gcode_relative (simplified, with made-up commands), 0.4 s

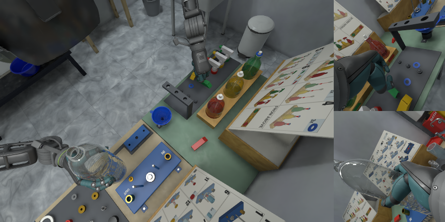R 498 -197 240, 52 85 9, 85 -52 -7, 74, tips 12 3 124, 21 92 125, 4 92 125, -12 95 122. L 450 318 79, 1 3 -100, -88 48 0, 3, tips 17 -33 107, 18 -60 108, 6 -44 74, -10 -40 65. Base. Camera 697 -78 710, -34 24 -91, 73 68 -9

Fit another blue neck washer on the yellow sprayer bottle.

T1 G91 G1 X0.0 Y0.0 Z0.0 A0.0 B0.0 C0.0 S58.8
T2 G91 G1 X-19.2 Y-12.9 Z-41.4 A-1.1 B0.6 C1.9 S21.7
T2 M100 (thumb) 0.6 3.7 -0.6
T2 M100 (index) -0.1 -3.4 -0.3
T2 M100 (middle) 0.1 0.0 1.1
T2 M100 (ring) 0.0 0.3 0.9
